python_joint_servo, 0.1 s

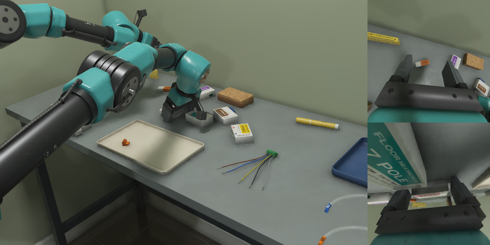R joints -11 81 31 9 60 -72, 860 -2 800, 10 48 -87, -98 20 -1, 90. L joints -6 66 54 -49 15 -141, 975 172 940, 76 -10 -64, -5 -99 9, 68. Camera -93 -788 1405, 69 56 -46, 59 -80 -8
right.servo_j([-0.199, 1.417, 0.546, 0.149, 1.049, -1.254])
right.gripper.move(0.090)
left.servo_j([-0.100, 1.160, 0.945, -0.864, 0.267, -2.460])
left.gripper.move(0.068)

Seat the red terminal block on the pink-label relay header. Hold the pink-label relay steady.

right.servo_j([-0.200, 1.417, 0.552, 0.149, 1.044, -1.256])
right.gripper.move(0.094)
left.servo_j([-0.098, 1.217, 0.803, -0.732, 0.285, -2.710])
